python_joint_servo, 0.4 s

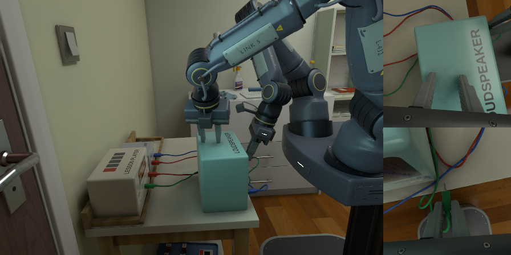R joints -25 47 27 126 100 -52 122, 330 6 814, 35 -8 -94, -11 -99 4, 11. L joints 1 30 8 94 1 61 83, 463 113 925, -10 -41 -90, -97 23 0, 32. Torso joints 454. Base. Camera 513 771 1176, 0 -95 -31, -100 1 -5
right.servo_j([-0.431, 0.827, 0.478, 2.198, 1.740, -0.913, 2.133])
right.gripper.move(0.011)
left.servo_j([0.011, 0.530, 0.138, 1.645, 0.023, 1.060, 1.451])
left.gripper.move(0.032)
torso.move(0.454)
base.move(0.000, 0.000, 0.000)

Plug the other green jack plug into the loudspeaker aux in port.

right.servo_j([-0.587, 0.941, 0.517, 2.065, 1.725, -0.982, 2.147])
right.gripper.move(0.000)
left.servo_j([0.013, 0.547, 0.133, 1.661, 0.017, 1.030, 1.448])
torso.move(0.452)
